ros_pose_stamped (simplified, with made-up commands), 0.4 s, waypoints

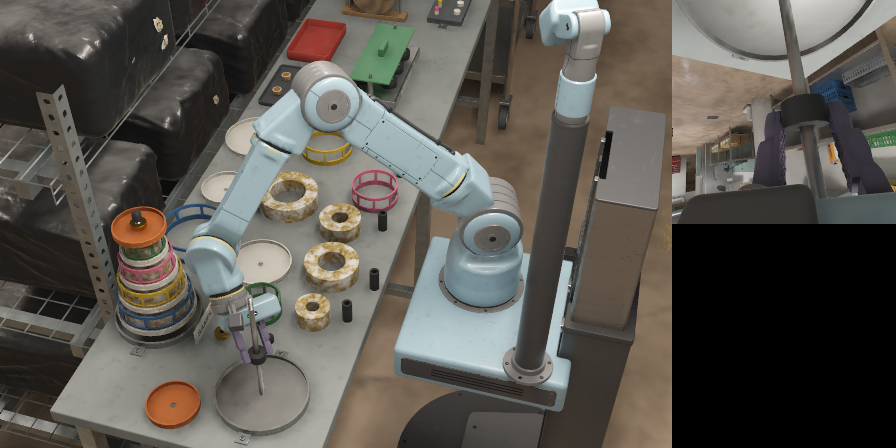R 407 355 127, -41 40 -82, -71 -71 1, 31. Base. Camera -85 1289 1382, 24 -70 -68, -95 -30 -3
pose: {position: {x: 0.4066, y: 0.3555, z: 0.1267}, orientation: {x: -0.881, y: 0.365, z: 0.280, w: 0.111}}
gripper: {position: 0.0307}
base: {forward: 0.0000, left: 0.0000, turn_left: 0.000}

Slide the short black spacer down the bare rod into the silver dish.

pose: {position: {x: 0.4070, y: 0.3554, z: 0.0577}, orientation: {x: -0.881, y: 0.365, z: 0.279, w: 0.111}}
gripper: {position: 0.0211}
